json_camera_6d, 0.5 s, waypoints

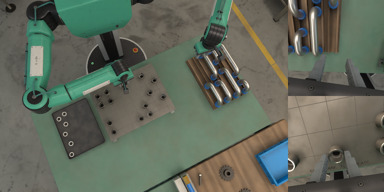R -112 -72 1177, 0 24 97, -90 43 -11, 35. L 299 -213 1084, 0 23 97, -95 31 -7, 42. Base. Camera 2081, -1 -24 -97
{"right": {"position": [-0.112, -0.072, 1.177], "rotation": [0.445, 0.869, -0.216, -0.896, 0.431, -0.111], "gripper": 0.035}, "left": {"position": [0.299, -0.213, 1.084], "rotation": [0.315, 0.922, -0.224, -0.949, 0.307, -0.070], "gripper": 0.042}, "base": [0.000, 0.000, 0.000]}

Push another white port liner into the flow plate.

{"right": {"position": [-0.261, 0.018, 1.139], "rotation": [0.445, 0.869, -0.216, -0.896, 0.431, -0.111], "gripper": 0.035}, "left": {"position": [0.298, -0.213, 1.084], "rotation": [0.314, 0.922, -0.225, -0.949, 0.306, -0.069], "gripper": 0.043}, "base": [0.000, 0.000, 0.000]}
